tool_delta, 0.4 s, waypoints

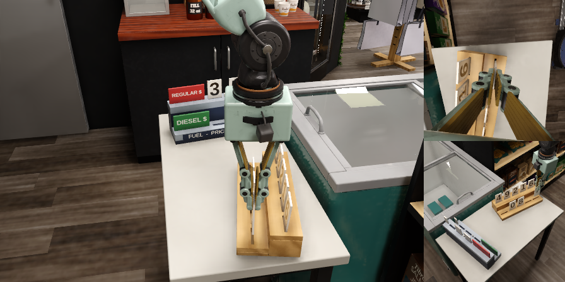R 78 532 639, 1 100 0, -100 1 6, 2. Camera 668, -1 52 85, 100 2 0

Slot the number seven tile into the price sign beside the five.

R451497435499501477498
